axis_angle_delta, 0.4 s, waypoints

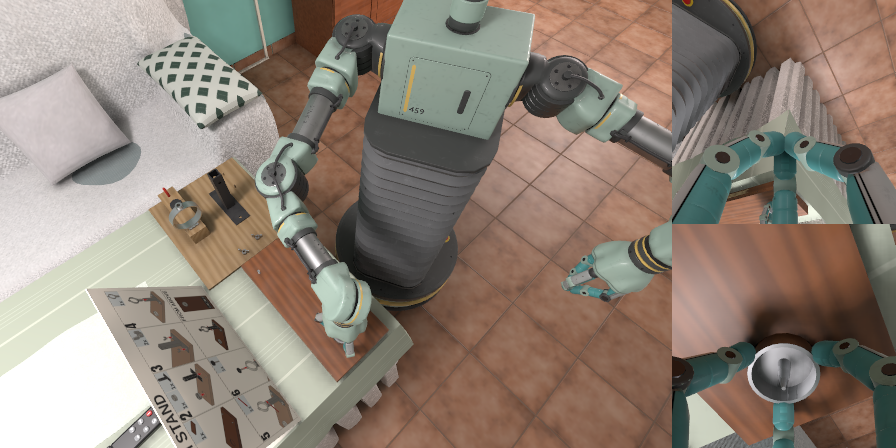R 582 -54 809, 0 -1 -100, -3 100 -1, 51, tips 0 -33 146, 29 16 146, -30 17 146. L 381 360 980, 2 -20 -98, 48 86 -17, 0, tips 0 8 147, 6 -3 147, -7 -3 147. Base. Camera 771 2 1656, -47 -18 -87, -34 94 -1

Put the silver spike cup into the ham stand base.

right position: 0.0 -0.1 0.0; rotation: -0.58 0.82 0.01 0.6; gripper: 6.3; thumb: 0.0 -0.7 0.0; index: 0.7 0.4 0.0; middle: -0.7 0.4 0.0
left position: 0.0 0.0 0.0; thumb: 0.0 -0.4 -0.2; index: -0.5 0.4 -0.3; middle: 0.4 0.4 -0.3
base: 0.0 0.0 0.0
